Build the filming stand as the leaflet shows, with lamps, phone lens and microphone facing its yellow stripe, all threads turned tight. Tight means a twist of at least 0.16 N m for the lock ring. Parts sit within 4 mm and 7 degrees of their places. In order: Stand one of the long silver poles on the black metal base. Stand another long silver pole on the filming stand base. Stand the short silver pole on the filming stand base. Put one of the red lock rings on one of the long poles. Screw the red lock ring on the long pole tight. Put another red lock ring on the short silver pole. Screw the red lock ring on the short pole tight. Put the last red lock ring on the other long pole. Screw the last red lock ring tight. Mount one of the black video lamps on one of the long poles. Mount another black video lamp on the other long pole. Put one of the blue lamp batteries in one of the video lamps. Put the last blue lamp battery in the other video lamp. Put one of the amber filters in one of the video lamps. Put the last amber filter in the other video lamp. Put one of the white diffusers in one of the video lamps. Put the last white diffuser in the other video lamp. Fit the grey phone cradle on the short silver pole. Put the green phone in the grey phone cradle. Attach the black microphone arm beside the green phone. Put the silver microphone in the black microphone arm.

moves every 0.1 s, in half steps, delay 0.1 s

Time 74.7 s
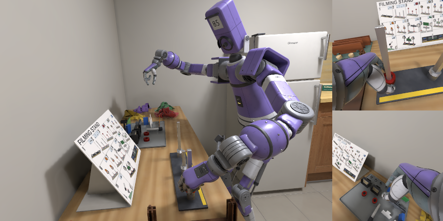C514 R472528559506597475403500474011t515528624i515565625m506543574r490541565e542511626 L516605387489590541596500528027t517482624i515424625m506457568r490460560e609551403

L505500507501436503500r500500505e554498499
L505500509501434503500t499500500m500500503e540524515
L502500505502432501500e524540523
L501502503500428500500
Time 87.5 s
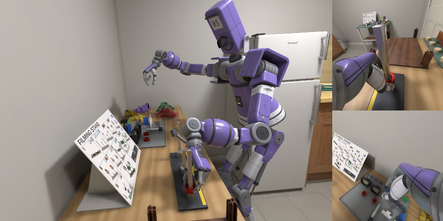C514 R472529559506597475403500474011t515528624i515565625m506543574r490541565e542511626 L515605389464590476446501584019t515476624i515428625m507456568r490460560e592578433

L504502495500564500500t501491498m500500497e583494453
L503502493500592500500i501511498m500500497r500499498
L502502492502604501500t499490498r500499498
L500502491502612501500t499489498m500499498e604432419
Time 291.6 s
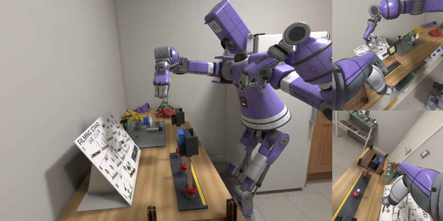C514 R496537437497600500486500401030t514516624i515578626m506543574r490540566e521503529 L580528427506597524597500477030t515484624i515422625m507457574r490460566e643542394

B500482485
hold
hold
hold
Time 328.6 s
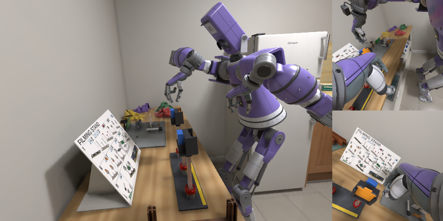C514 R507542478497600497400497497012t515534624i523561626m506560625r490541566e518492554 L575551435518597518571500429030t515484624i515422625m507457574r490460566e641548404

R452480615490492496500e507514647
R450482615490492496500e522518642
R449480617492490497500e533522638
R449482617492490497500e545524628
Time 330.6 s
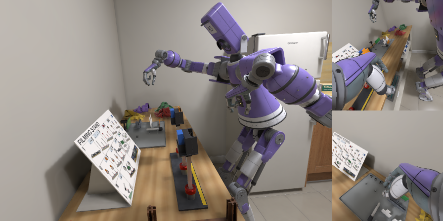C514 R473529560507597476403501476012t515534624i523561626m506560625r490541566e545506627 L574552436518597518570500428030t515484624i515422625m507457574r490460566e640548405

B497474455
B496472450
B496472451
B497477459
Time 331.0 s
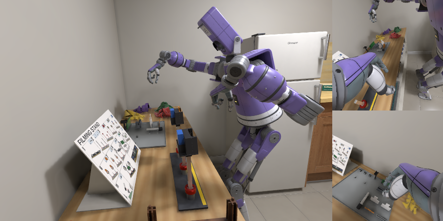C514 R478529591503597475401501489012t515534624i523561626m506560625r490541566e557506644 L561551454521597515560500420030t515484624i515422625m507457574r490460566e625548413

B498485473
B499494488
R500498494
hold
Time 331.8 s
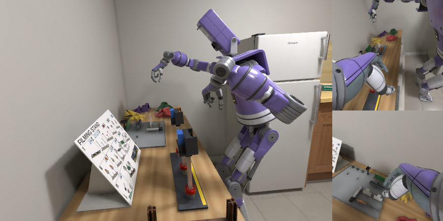C514 R482529605502597475400501495012t515534624i523561626m506560625r490541566e567506656 L556551463521597514554500416030t515484624i515422625m507457574r490460566e614548419

hold
E508501
E532505
E566509
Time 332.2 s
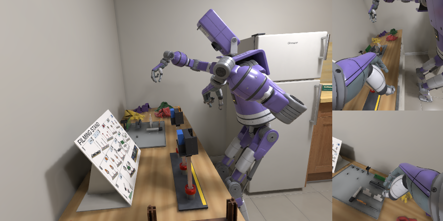C514 R482529605502597475400501495012t515534624i523561626m506560625r490541566e567506656 L556551463521597514554500416030t515484624i515422625m507457574r490460566e614548419

E595514
E611516
E606516
E581512
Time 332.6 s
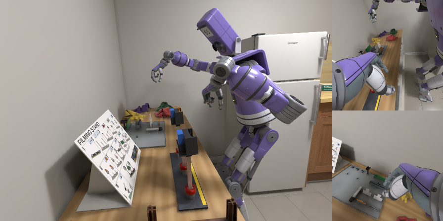C514 R482529605502597475400501495012t515534624i523561626m506560625r490541566e567506656 L556551463521597514554500416030t515484624i515422625m507457574r490460566e614548419

hold
hold
hold
hold
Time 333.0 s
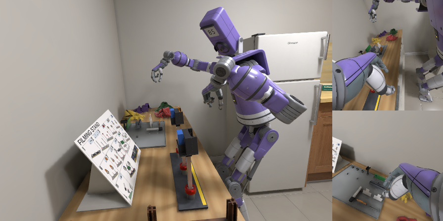C514 R482529605502597475400501495012t515534624i523561626m506560625r490541566e567506656 L556551463521597514554500416030t515484624i515422625m507457574r490460566e614548419

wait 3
Lt500501500i500499500
Lt500506501i502492501m499499509
Lt500516502i504484502m498488533
Lt501520501i507477500m499459548
Lt501521498i506480498m500446539
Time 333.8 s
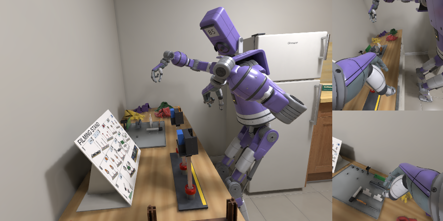C514 R482529605502597475400501495012t515534624i523561626m506560625r490541566e567506656 L556551463521597514554500416041t515491625i517414627m506456587r490460566e614548419

Li505489497m502452518
Lm501473503
Lm501488499
Lm500495499
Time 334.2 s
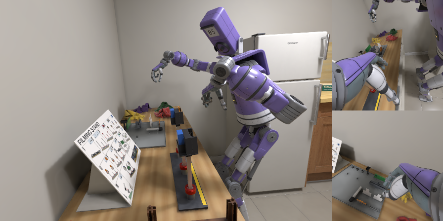C514 R482529605502597475400501495012t515534624i523561626m506560625r490541566e567506656 L556551463521597514554500416096t515511623i523395624m506399626r490460566e614548419

Le495508504
Lt500501500e483526511
Le472540517
Le464544522
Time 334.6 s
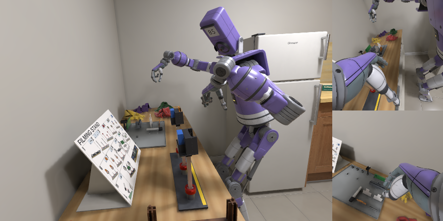C514 R482529605502597475400500495012t515534624i523561626m506560625r490541566e567506656 L556551463521597514554500416096t515512623i524394624m506394625r490460566e613550421

Le461542523
Le463538524
hold
hold
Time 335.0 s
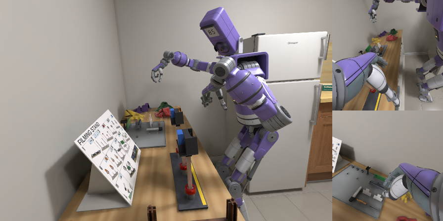C514 R482529605502597475400501496012t515534624i523561626m506560625r490541566e567506656 L556552463521597514554500416096t515512623i524394624m506394625r490460566e605559425

hold
L488506518500496500500t500493501i500510501m500505500e507490493
L473514542500490500500t500488501i500515501m500511500e518470480
L458522564500484500500t500485501i500515501m500512500e511462476
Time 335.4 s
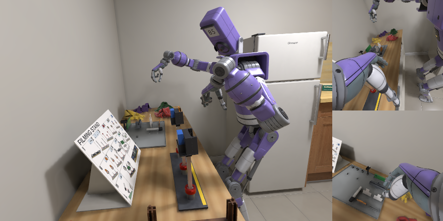C514 R482529605502597475400500495012t515534624i523561626m506560625r490541566e567506656 L555552464521597514555500417096t515512623i524397625m506395625r490460566e605559425

L450528577502480501500i500513500m500512500e491470480
L444530585501478503500i500513500m500512500e470480488
L443528587502478504500i500512500m500512500
L443526587502478504500t499499498i500512500m500512500
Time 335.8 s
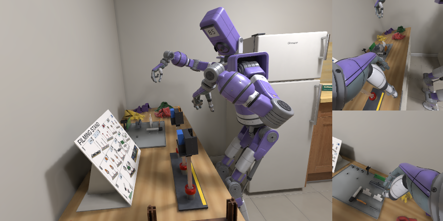C514 R482529605502597475400501496012t515534624i523561626m506560625r490541566e567506656 L546558480520597516565499424067t516495626i524416625m506411625r490460566e603552421

L446528586502476504500t499493499i500512500m500512500e429516518
L444528590502476504500t500488500i500512500m500512500e419542540
L444528590502478504500t500488500i500505500m500512500e415554557
L443528587502478504500t500488500i500505500m500511500e420552567
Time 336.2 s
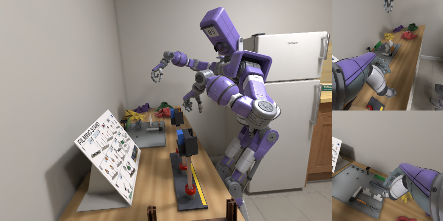C514 R482529605502597475400501496012t515534624i523561626m506560625r490541566e567506656 L534564498516597520577500436046t515490624i524432625m506426625r490460566e588554425

L444530590503478502500t500489500m500505500e424554577
L445528588501478503500t500489500m500503500
L443528587501478503500t500499500i500502500m500502500
L443528587501478503500t501491498i499506499m500507498r500500498
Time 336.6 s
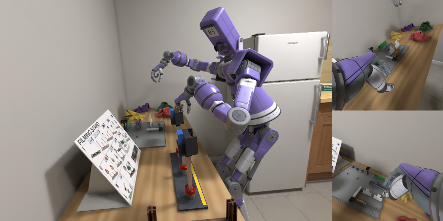C514 R482529605502597475400501496012t515534624i523561626m506560625r490541566e567506656 L522570516512597522586501449025t515476624i524436625m506435625r490460566e572565440

L445530588501476503500t500496500i501500500m500501500r499500500
L445528588501476503500t500493499i500502499m500502499r500500499
L444528590501478503500t501486496i499505498m500504498r500500498
L443528587501478503500t500500501i500498501m500498501r500500501
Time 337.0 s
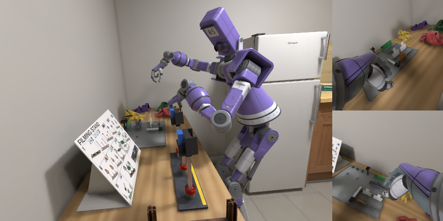C514 R482529605502597475400501496012t515534624i523561626m506560625r490541566e567506656 L510576535507597524593502464016t515470624i524439625m506439625r490460565e561571458

L444530590501478503500i500496501
L444530590502478504500r500500502
L445530588502478504500
L445530588501476503500t500501500
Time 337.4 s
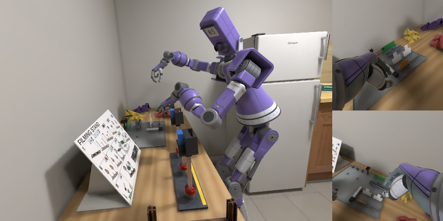C514 R482529605502597475400501496012t515534624i523561626m506560625r490541566e567506656 L498582553503597525598503478016t515469625i523437625m506437625r490460566e554572477

L445528588501478503500e477482590
L445528588501478503500e466462578
L448528583501478503500e457448565
L462530559501484503500e467456543
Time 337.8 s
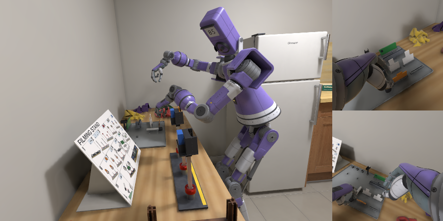C514 R482529605502597475400501496012t515534624i523561626m506560625r490541566e567506656 L486589571498597526600503494018t515469625i523437625m506437626r490460566e549568496

L478532533501490503500e483472522
L490520515e493488507
hold
hold
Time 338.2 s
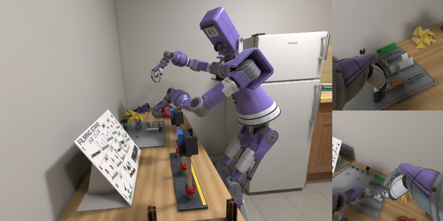C514 R482529605502597475400500496012t515534624i523561626m506560625r490541566e567506656 L481594580495597525600505502018t515470625i523437625m506437626r490460566e544561502

hold
hold
Le491486492
Le479472484
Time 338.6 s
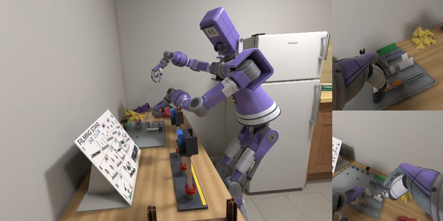C514 R482529605502597475400500495012t515534624i523561626m506560625r490541566e567506656 L481594580495597525600505502018t515470625i523437625m506437626r490460566e544561502

Le474464481
hold
Le490486493
L500500500
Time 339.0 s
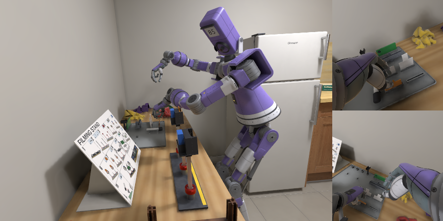C514 R482529605502597475400501495012t515534624i523561626m506560625r490541566e567506656 L481594580494597525600505503018t515470625i523437625m506437626r490460566e540556499

hold
hold
hold
L502512501501498506500
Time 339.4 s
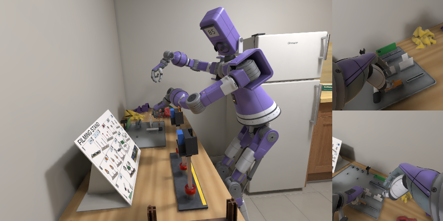C514 R482529605502597475400501495012t515534624i523561626m506560625r490541566e567506656 L481594580495597525600505502018t515470625i523437625m506437626r490460566e539555499

L504524501501498510500e503506495
L504530501e502502494
L503526499e499498497
Le498500499
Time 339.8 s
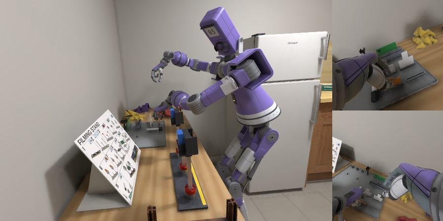C514 R482529605502597475400500495012t515534624i523561626m506560625r490541566e567506656 L481599580490596526600509503018t515470625i523437625m506437626r490460566e540556498

L500504500
hold
Lt500496500i500502500m500503500
Lt500494500i500504500m500506500
Li500504500
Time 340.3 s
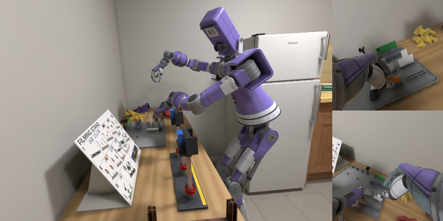C514 R482529605502597475400500495012t515534624i523561626m506560625r490541566e567506656 L481600580490596526600509503017t515469625i523437625m506438626r490460566e539556498

Lt500495500i500505500m500506500
Lt500495500i500505500m500506500
Lt500495500i500505500m500506500
Lt500495500i500505500m500502500
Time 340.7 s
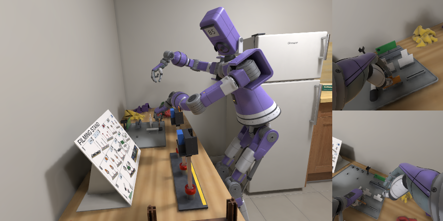C514 R482529605502597475400501495012t515534624i523561626m506560625r490541566e567506656 L481600580490596526600509503004t515462625i523443625m506445626r490460566e539556498

L500492500t500500499i500505500m500501499
L500484500t500495498i500501499m500504498e491482496
L500472500t500490496i499502498m500507497r500500498e480468494
L498466499t501485495i499503498m499507497r500500497e478462493
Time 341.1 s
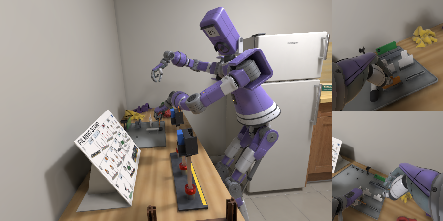C514 R482529605502597475400501495012t515534624i523561626m506560625r490541566e567506656 L481599580490596526600509503001t515462625i524447626m506446626r490460566e539555498

L498476499m499507497e486476496
Li499505498r500500497e496490499
Li499506498r500500497
hold
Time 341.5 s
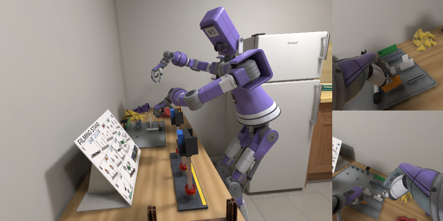C514 R482529605502597475400501495012t515534624i523561626m506560625r490541566e567506656 L481594580490596526600509503000t516460624i524445625m506447626r490460563e536550497

L500496500r500500497
L500470500e486470496
L500440500r500499497e477450492
L500406500e476442494
